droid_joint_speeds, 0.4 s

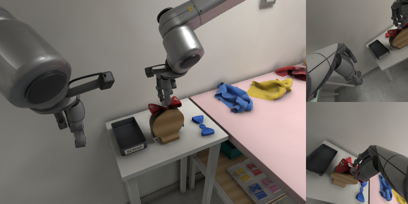R joints 125 50 -112 107 -98 63 -83, 600 -100 171, 0 0 -100, 97 -23 0, 4, tips 16 37 134, 26 64 136, 6 51 132, -11 47 60. L joints 76 71 -39 126 -102 95 -116, 502 179 238, 0 0 -100, -100 8 0, 19, tips 16 -26 123, 17 -76 123, 7 -47 80, -11 -43 72. Torso joints 574. Base. Camera 145 166 520, 75 -36 -56, -48 -88 -7

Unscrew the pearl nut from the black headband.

[0.00, 0.01, 0.00, 0.01, 0.00, 0.00, -0.01, 0.93, 0.000, -0.018, 0.004, 0.000, 0.016, 0.003, 0.001, 0.002, 0.000, 0.000, 0.000, 0.000, 0.01, 0.00, 0.00, 0.00, 0.00, 0.01, 0.01, 0.81, 0.000, 0.000, 0.000, 0.000, 0.000, 0.000, 0.000, 0.000, 0.000, 0.000, 0.000, 0.000, 0.000, 0.000, 0.000, 0.000]
